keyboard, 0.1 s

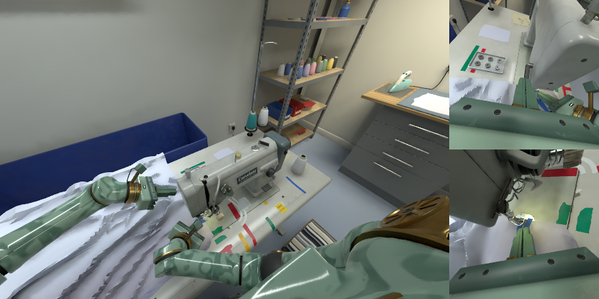R -113 650 264, 19 68 71, 87 23 -44, 1. L -195 509 329, 72 58 39, 51 -5 -86, 0. Base. Head -28 42. Camera 673, 0 67 74, 100 0 0

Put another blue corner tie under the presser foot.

R> f1 w1 x1 L> z5
